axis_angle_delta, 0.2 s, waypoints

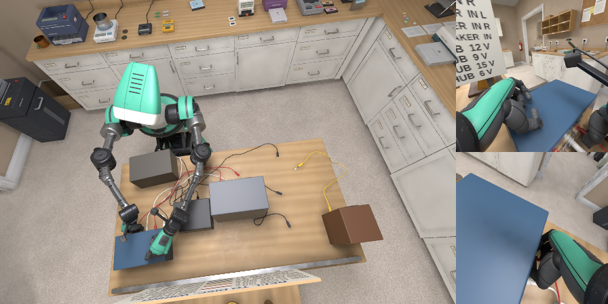R 720 -85 31, 21 29 -93, 0 -96 -29, 0, tips 14 36 106, 18 57 108, 6 45 62, -10 44 56, -23 42 51. L 807 13 127, 10 -65 -75, -91 25 -33, 12, tips 21 -29 104, 18 -67 108, 6 -43 75, -10 -40 66, -21 -39 60. Base. Camera 846 411 1110, -43 0 -90, 10 99 -5

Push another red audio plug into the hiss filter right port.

right position: 0.8 -0.2 -0.2; rotation: 0.63 -0.70 -0.33 0.1; thumb: 0.7 2.3 -1.7; index: 0.5 -2.3 -1.9; middle: 0.0 0.0 0.0; ring: 0.0 0.0 0.0; little: 0.0 0.0 0.0
left position: 0.3 -0.4 -1.4; rotation: -0.01 -0.91 0.41 0.5; gripper: 2.1; thumb: -0.1 1.1 0.1; index: 0.0 0.0 0.0; middle: 0.0 0.0 0.0; ring: 0.0 0.0 0.0; little: -0.1 0.0 0.0
base: 0.0 0.0 0.0
